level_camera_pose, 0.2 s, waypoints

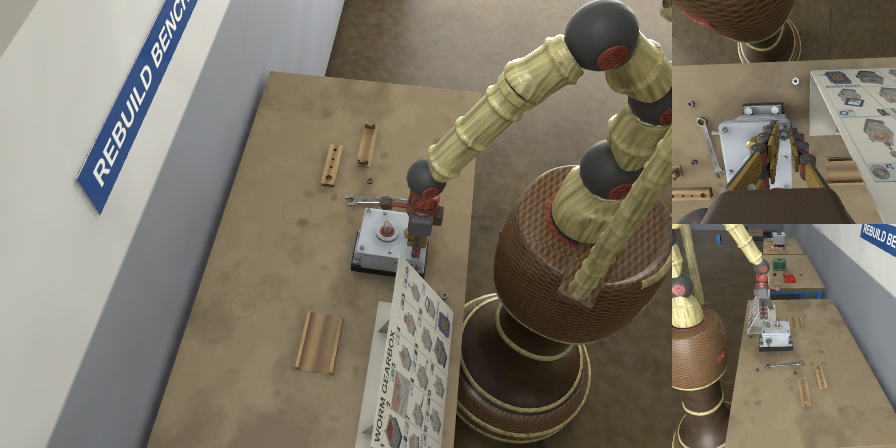R 148 1288 740, 0 100 0, -17 0 -99, 16. Base. Camera 1465, -3 85 53, 100 4 0
R537822435500600500483500401016 B500500500

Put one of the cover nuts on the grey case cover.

R537822435500600500483500402000
